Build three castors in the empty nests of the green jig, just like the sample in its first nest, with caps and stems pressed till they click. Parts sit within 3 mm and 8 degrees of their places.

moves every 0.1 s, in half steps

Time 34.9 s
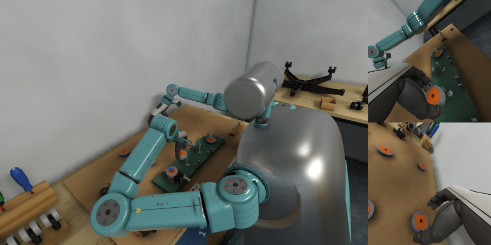C532 R458645477501600500407501462068t515505624i521588626m504588626e547608473 L495630400500600500470500405043t515486624i521427625m504428626e455608317

R494510505 L545508519
L524504511
hold
hold
hold
L500502500
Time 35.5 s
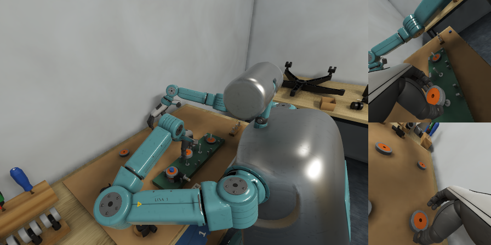C532 R458645477501600501407501462068t515505624i521588626m504588626e547609472 L499631402500600500469500405043t515486624i521427625m504428626e455608322

L500504500
L500508500
L500510500
L500510500
L500512500
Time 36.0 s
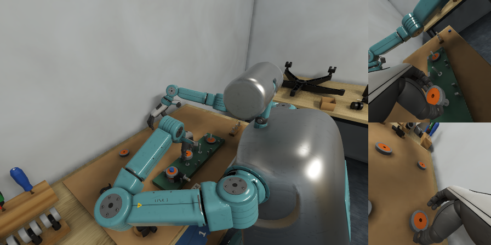C532 R458645477501600501407501462068t515505624i521588626m504588626e547609472 L499633402500600500469501405043t515486624i521427625m504428626e455610322

L500512500
L500508500t500489499
hold
hold
L500516500
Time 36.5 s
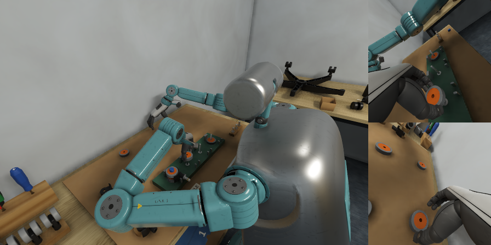C532 R458645477501600501407501462068t515505624i521588626m504588626e547609472 L499635402500600500469501405043t515486624i521427625m504428626e455611321

L500532500
L500538500
L500536500
L500532500
L500522500
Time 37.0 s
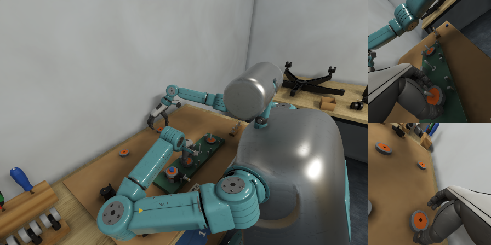C532 R458645477501600501407501462068t515505624i521588626m504588626e547609472 L499644402501600500469500405043t515486624i521427625m504428626e456616320

L500512500
hold
hold
hold
R500516497499500501500t500506500i500497500m500495500 L500500500t500494499i500504499m500503499
R500528497 L500502500t500501500i500501500m500501500
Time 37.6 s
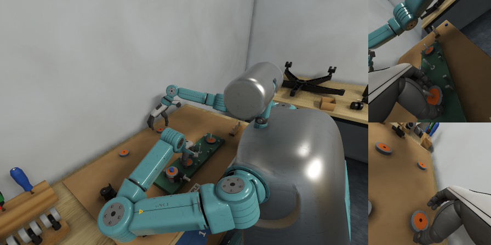C532 R458646477500600500407500462066t515506624i521587626m504588626e547610472 L499645402500600500469501405044t515486624i521427625m504428625e456617319

R501530499i500497500m500495500 Li500499500m500499500
R500518500t500504500i500497500m500495500 Lt500501500i500498500m500498500
R500510500t500504500i500497500m500495500 Lt500501500i500497500m500497500
Rt500504500i500496500m500495500 Lt500502500i500497500m500497500
Rt500504500i500496500m500494500 Lt500507500i500490500m500488500
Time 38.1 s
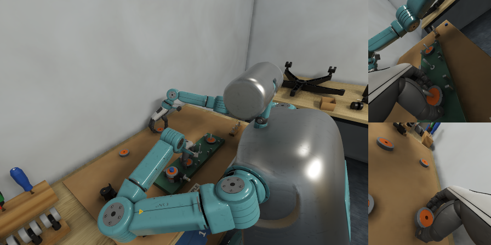C532 R458650477500600500407500462052t515514624i521582626m504579626e548612472 L499645402500600500469501405049t515489624i521424625m504425626e456617319

Rt500504500i500496500m500494500 L500496500t500507500i500489500m500488500
Rt500504500i500495500m500494500 L500478500t500504500i500491500
Rt500499500i500494500m500500499 L497458497500502500500
Ri500494500 L486440488500506500500t500499500
R501496499t500501500i500499500m500498500e504492504 L471430475500510500500
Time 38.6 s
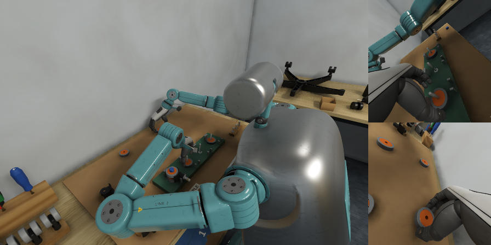C532 R458650477500600500407500462047t515514625i521575626m504576625e548612472 L498637401500600500468500405066t515495624i521413625m504413626e455613319

R504478496500498500500t500507499i500498499m500496500 L451436458500514500500
R512456489499496501500t500512499i500496499m500495500 L436450445500516500500
R528444471500492500500t501513499i500493499m500496499 L428466436500514500500
R546440452500488500500 L425476433499514501500
R560448439500488500500i499492499m500494499 L422484433499514501500
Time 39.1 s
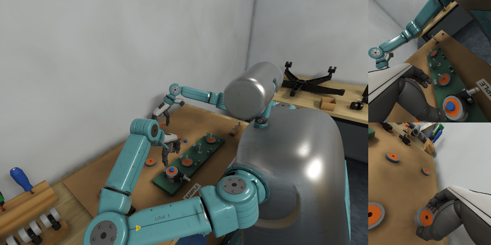C532 R464640471500600500409500457044t515516625i522575626m504575626e553609478 L481625387500600501456501410066t515494624i521413625m504413626e457608303

R568460432500488500500t501511498m500494498 L422490433497516500500e516492441
R571472429499488499500 L422498433497516500500
R572476428499486499500e543502526 L422502433499514501500
R574482426499486499500e540502523 L421510432499514501500
R574486426499488499500e536502518 L422514433499516501500
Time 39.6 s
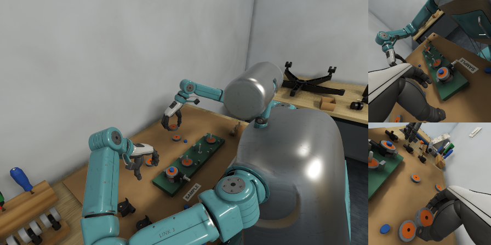C532 R482632453499600501415500448044t516515624i521574626m504573625e565611485 L460625369500600500444500417066t515494624i521413625m504413626e461607290

R574488424497488500500 L423522435499516501500
R574492424499488499500 L426530438499514501500
R572494425499486499500 L434542444499514501500
R574496426499486499500 L445550453499514501500
R571500429499488499500 L464552467499510501500
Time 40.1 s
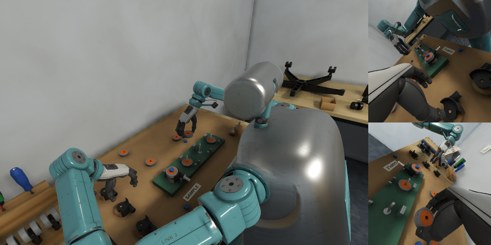C532 R502630433499600501421499438044t516515624i521574626m504573625e572612488 L442633353501600500433501425066t515494624i521413625m504413626e464609285

R563504436499490499500 L481546482499506501500
R550506448499492499500 L492528494499504501500
R535508465499494499500
R519504482499496499500
R506502495
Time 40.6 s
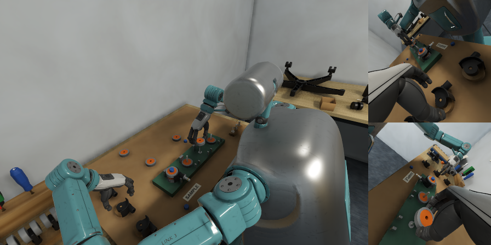C532 R513631421499600500425500433044t516515624i521574626m504573625e573613488 L440640351500600500431500428066t515494624i521413625m504413626e464611285

hold
Rt499512499i500494499m500496499
hold
hold
R499502499
